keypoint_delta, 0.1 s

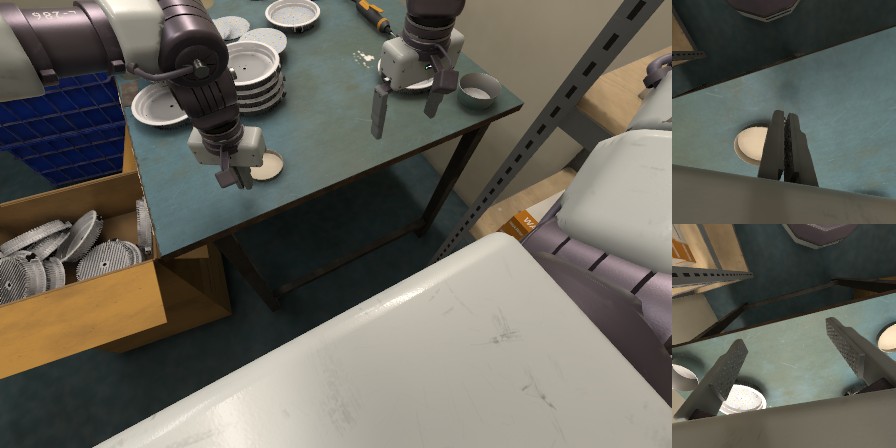R 122 368 417, 0 100 0, -89 0 -46, 104. L -177 477 349, 0 100 0, -100 0 6, 4. Camera 504, 0 87 49, 100 0 0

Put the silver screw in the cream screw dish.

R500500500500500500500500500 L502495507504501500495501501
